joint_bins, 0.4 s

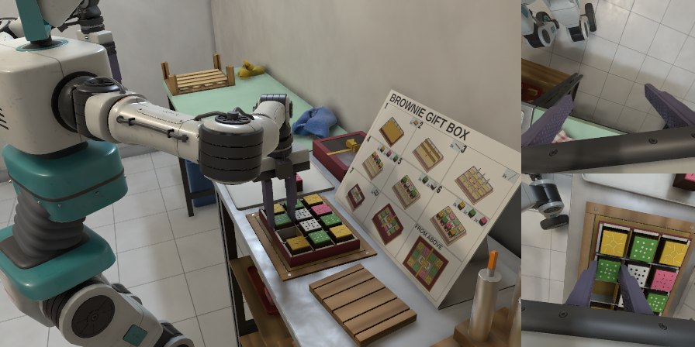R joints 82 89 -93 123 -96 81 -29, 327 -398 43, 0 0 -100, 90 -44 0, 38. L joints 104 70 -76 125 -70 109 -120, 330 290 237, 0 0 -100, 0 100 0, 128. Torso joints 334. Base. Camera -307 -999 620, 62 64 -47, 69 -72 -8

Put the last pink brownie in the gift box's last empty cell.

132 128 133 129 133 136 128 76 128 128 128 128 128 128 128 255 128 128 128 128
